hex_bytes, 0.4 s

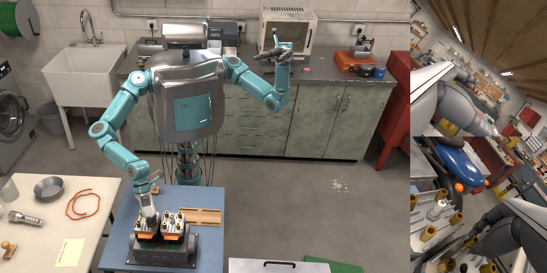R -206 1030 752, 0 100 0, 28 0 -96, 0, tips 9 36 125, 22 55 125, 6 45 69. L 222 463 1017, -80 -5 -60, -59 27 76, 96, tips 15 12 123, 21 -106 124, 4 -106 125. Base. Camera 2015, 0 62 78, 100 0 0

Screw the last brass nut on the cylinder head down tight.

800800800800800800FFF81C80C7F07DE8027F8800800800800800800800800800000800800800800800800800800800800800800
